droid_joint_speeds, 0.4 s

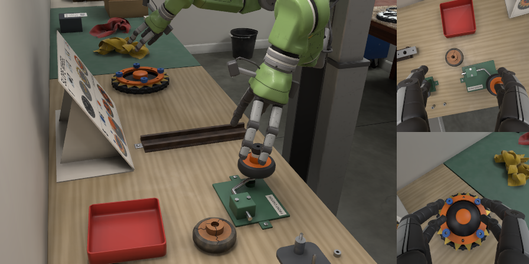R joints -2 -43 53 90 126 82 -66, 464 -305 985, 51 -46 -73, -68 -74 0, 68, tips 18 -42 146, 18 42 146, -18 42 147, -18 -42 146. L joints 54 12 11 101 138 147 149, 399 528 1030, 32 -1 -95, -26 -96 -8, 126, tips 18 74 147, 18 -74 147, -18 -74 147, -18 74 147. Torso joints 848. Base. Camera 706 1192 1438, -26 -84 -48, -96 29 1

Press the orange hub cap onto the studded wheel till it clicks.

done
